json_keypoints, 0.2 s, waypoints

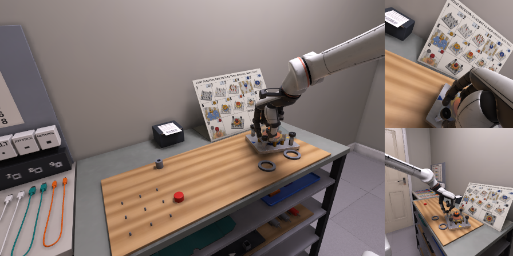R 551 -226 887, 0 1 -100, 87 -49 0, 13, tips 12 43 176, 32 91 177, 9 63 99, -14 58 88, -31 57 80. Base. Camera 187 414 1257, 71 -56 -42, -65 -76 -8
{"arm": {"points": [550.4, -227.5, 1006.7, 536.6, -218.0, 886.7, 565.2, -234.2, 886.7], "thumb": [11.9, 43.0, 176.0], "index": [31.9, 91.0, 177.5], "middle": [9.4, 63.3, 99.5], "ring": [-13.5, 58.1, 88.5], "little": [-30.5, 56.7, 79.9]}, "base": [0.0, 0.0, 0.000]}

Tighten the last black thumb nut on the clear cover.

{"arm": {"points": [550.3, -227.7, 1006.7, 542.1, -221.4, 886.7, 559.5, -231.2, 886.6], "thumb": [2.9, 52.7, 176.0], "index": [40.8, 81.8, 177.0], "middle": [9.4, 63.2, 98.7], "ring": [-13.6, 58.2, 88.2], "little": [-30.2, 56.7, 80.0]}, "base": [-0.1, 0.0, 0.000]}
